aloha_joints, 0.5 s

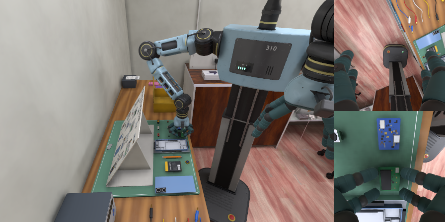R joints 54 77 -123 130 -153 52 140, 185 -279 9, 0 0 -100, -50 86 0, 29, tips 19 -23 109, 19 23 109, -19 23 109, -19 -23 109. L joints 113 21 -98 68 -70 98 -43, 543 108 431, 0 0 -100, 0 -100 0, 112, tips 19 66 131, 19 -66 131, -19 -66 131, -19 66 131. Torso joints 857. Base. Camera 922 7 676, -75 -38 -54, -46 89 2
[1.970, 0.372, -1.713, 1.191, -1.228, 1.715, -0.753, 1.00, 0.019, 0.066, 0.131, 0.019, -0.066, 0.131, -0.019, -0.066, 0.131, -0.019, 0.066, 0.131, 0.937, 1.339, -2.148, 2.276, -2.676, 0.907, 2.451, 0.26, 0.019, -0.023, 0.109, 0.019, 0.023, 0.109, -0.019, 0.023, 0.109, -0.019, -0.023, 0.109, 0.857, 0.000, 0.000, 0.000]

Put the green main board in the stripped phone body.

[1.970, 0.371, -1.713, 1.191, -1.228, 1.715, -0.753, 1.00, 0.019, 0.066, 0.131, 0.019, -0.066, 0.131, -0.019, -0.066, 0.131, -0.019, 0.066, 0.131, 0.930, 1.328, -2.147, 2.265, -2.678, 0.902, 2.455, 0.24, 0.019, -0.020, 0.109, 0.019, 0.020, 0.109, -0.019, 0.020, 0.109, -0.019, -0.020, 0.109, 0.857, 0.000, 0.000, 0.000]
